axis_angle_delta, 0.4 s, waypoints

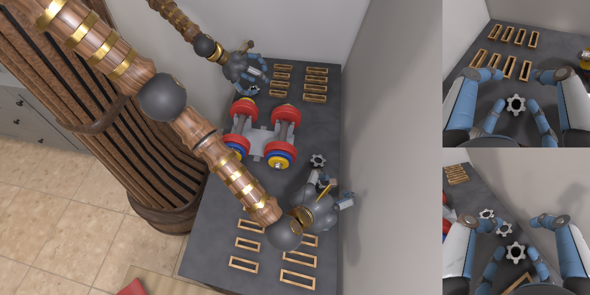R 762 -196 868, 46 68 -57, 36 -73 -58, 84, tips 0 -52 179, 52 0 178, 0 52 179, -52 0 179. L 460 274 869, 72 20 -67, 65 -55 53, 84, tips 0 52 179, 51 0 179, 0 -52 179, -52 0 179. Base. Camera 583 -547 1621, -21 50 -84, 96 26 -9

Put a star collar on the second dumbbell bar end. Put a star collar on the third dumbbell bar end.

right position: 0.0 0.1 -2.3; rotation: -0.76 -0.50 -0.42 0.1; gripper: 8.4; thumb: 0.0 0.0 0.0; index: 0.0 0.0 0.0; middle: 0.0 0.0 0.0; ring: 0.0 0.0 0.0
left position: 0.0 0.0 -2.4; rotation: 0.72 0.65 0.26 0.1; gripper: 8.4; thumb: 0.0 0.0 0.1; index: 0.0 0.0 0.0; middle: 0.0 0.0 0.0; ring: 0.0 0.0 0.0
base: 0.0 0.0 0.0
